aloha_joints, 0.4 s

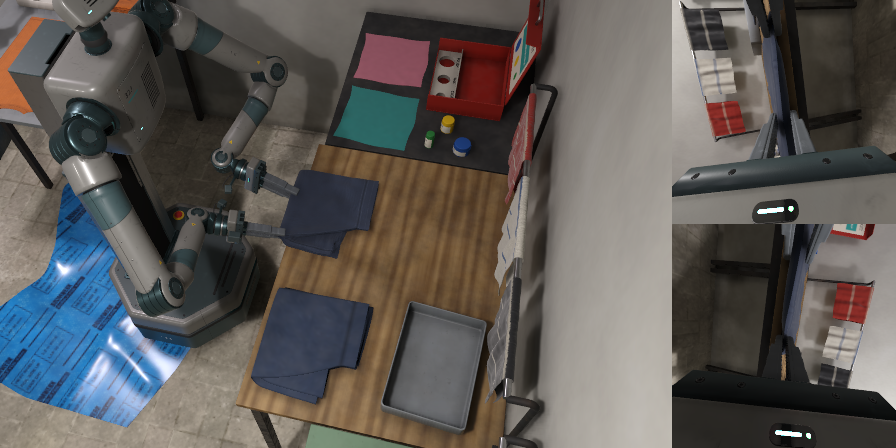R joints 42 37 -112 117 -50 -86 20, 512 -118 811, 96 17 -21, 21 0 98, 7. L joints 45 24 -116 113 -45 -94 19, 515 35 813, 96 -18 -21, -21 0 -98, 24. Torso joints 763. Base. Camera 937 -1067 2436, -14 53 -84, 98 22 -2
[0.787, 0.421, -2.020, 1.977, -0.778, -1.640, 0.326, 0.19, 0.725, 0.637, -1.955, 2.046, -0.881, -1.510, 0.346, 0.06, 0.763, 0.000, 0.000, 0.000]

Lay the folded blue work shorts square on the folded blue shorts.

[0.783, 0.420, -2.020, 1.969, -0.779, -1.636, 0.330, 0.06, 0.725, 0.637, -1.955, 2.045, -0.881, -1.510, 0.346, 0.06, 0.763, 0.000, 0.000, 0.000]
